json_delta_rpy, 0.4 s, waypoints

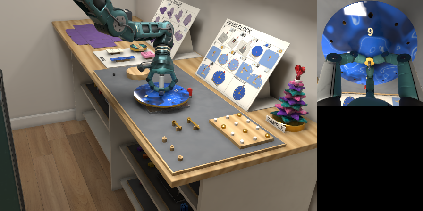R 492 136 890, 1 0 -100, 38 92 0, 20, tips 0 -20 136, 15 8 136, -16 9 136. Base. Camera 9 -1034 1467, 34 83 -45, 93 -36 4

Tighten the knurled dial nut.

{"arm": {"position": {"x": 0.7, "y": -2.2, "z": -0.1}, "rotation": {"roll": 0.3, "pitch": 0.6, "yaw": -46.7}, "grip": 0.03, "thumb": {"thumb_x": 0.0, "thumb_y": 11.4, "thumb_z": -7.0}, "index": {"index_x": -15.0, "index_y": -9.5, "index_z": -12.0}, "middle": {"middle_x": 15.0, "middle_y": -9.5, "middle_z": -12.0}}}
